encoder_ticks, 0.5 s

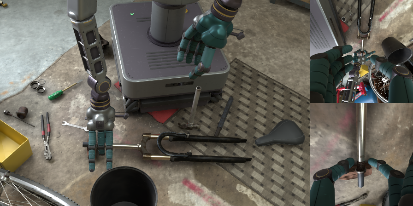R joints 50 117 1 47 11 -10 -57, 490 -395 48, 26 -4 -97, 96 -13 26, 46, tips 0 -39 232, 37 161 209, 0 35 234, -37 164 207. L joints -22 73 -19 115 113 16 76, 500 -37 533, 0 -28 -96, 99 -11 3, 59, tips 0 45 232, 37 -42 235, 0 -42 235, -37 -42 235. Torso joints 20. Camera 1372 -420 1402, -62 18 -76, 20 98 7
2622,3377,2055,2579,2178,1929,1395,46,0,-39,232,37,161,209,0,35,234,-37,164,207,1802,2879,1834,3356,3329,2227,2907,59,0,45,232,37,-42,235,0,-42,235,-37,-42,235,20

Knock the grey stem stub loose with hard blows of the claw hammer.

2629,3331,2066,2667,2162,1886,1397,47,0,-39,232,37,165,205,0,35,234,-37,164,207,1801,2879,1834,3356,3329,2227,2907,58,0,45,232,37,-41,235,0,-43,235,-37,-41,235,20
